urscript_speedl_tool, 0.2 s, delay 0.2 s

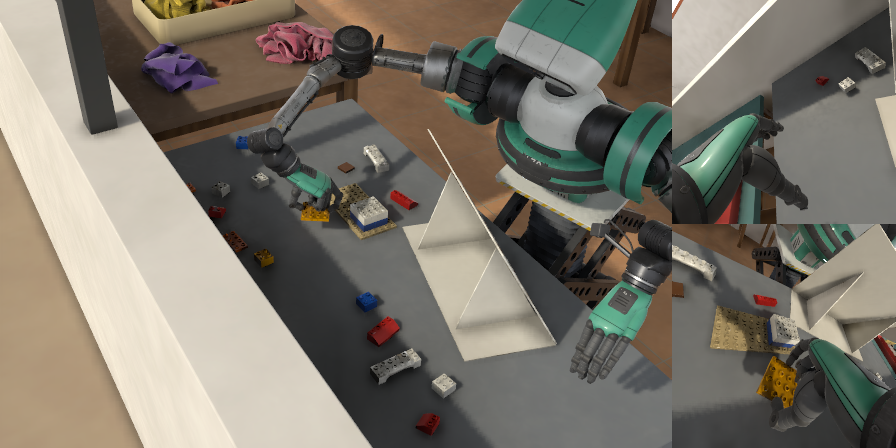R -41 1136 1454, 0 100 1, 100 0 -5, 35, tips 15 13 112, 16 81 114, 6 45 64, -10 42 57, -22 41 52. L 453 1042 943, 0 100 -1, 72 0 70, 96, tips 15 12 123, 21 -106 124, 4 -106 125, -13 -107 122, -28 -104 102. Base. Camera 1189, 0 63 78, 100 0 0

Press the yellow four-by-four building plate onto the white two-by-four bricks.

speedl(in_tool([0.012, 0.212, -0.069, 0.02, 0.06, -0.95]), a=5) # right
rq_move(201) # right
set_thumb([0.000, 0.000, 0.000]) # right
set_index([0.000, 0.000, 0.000]) # right
set_middle([0.000, 0.000, 0.000]) # right
set_ring([0.001, 0.001, -0.006]) # right
set_little([-0.002, 0.003, -0.006]) # right
speedl(in_tool([0.000, 0.000, 0.000, 0.00, 0.00, 0.00]), a=5) # left
rq_move(0) # left
set_thumb([0.000, 0.000, 0.000]) # left
set_index([0.000, 0.000, 0.000]) # left
set_middle([0.000, 0.000, 0.000]) # left
set_ring([0.000, 0.000, 0.000]) # left
set_little([0.000, 0.000, 0.000]) # left
set_base([0.000, 0.000, 0.00])
